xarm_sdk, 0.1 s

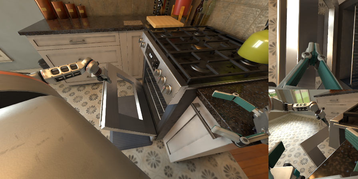R 503 -73 948, -10 98 -14, 99 10 -1, 144. L 571 574 665, 46 4 -89, 56 -79 26, 0. Camera 208 47 1229, 54 39 -74, 59 -81 0
right.set_servo_cartesian([503.2, -73.1, 947.7, -176.5, -81.8, 92.3])
right.set_gripper_position(849)
left.set_servo_cartesian([571.1, 573.8, 665.2, 163.7, -22.4, 41.9])
left.set_gripper_position(0)

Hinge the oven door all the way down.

right.set_servo_cartesian([504.8, -75.8, 939.2, -153.8, -85.5, 69.4])
left.set_servo_cartesian([578.1, 565.7, 632.2, 171.3, -22.9, 38.0])
